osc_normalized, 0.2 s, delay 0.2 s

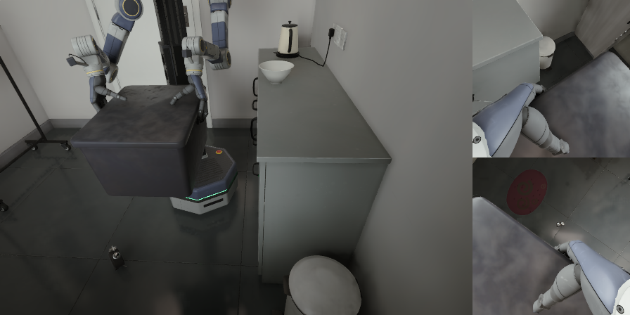R 427 -379 941, 52 56 -65, -19 -67 -72, 96, tips 15 -12 123, 21 106 124, 4 108 125, -12 107 121, -28 104 102. L 553 -146 933, 4 -71 -70, -62 -57 54, 96, tips 15 10 123, 21 -109 123, 4 -109 124, -12 -107 122, -28 -104 102. Camera 1431 -327 1353, -74 32 -59, 42 91 -4

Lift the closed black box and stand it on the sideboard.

[0.001, -0.004, 0.111, 0.000, 0.000, 0.000, -0.86, 0.000, 0.000, 0.000, 0.000, 0.000, 0.000, 0.000, 0.000, 0.000, 0.000, 0.000, 0.000, 0.000, 0.000, 0.000, -0.004, 0.000, 0.109, 0.000, 0.000, 0.000, -0.86, 0.000, 0.000, 0.000, 0.000, 0.000, 0.000, 0.000, 0.000, 0.000, 0.000, 0.000, 0.000, 0.000, 0.000, 0.000]
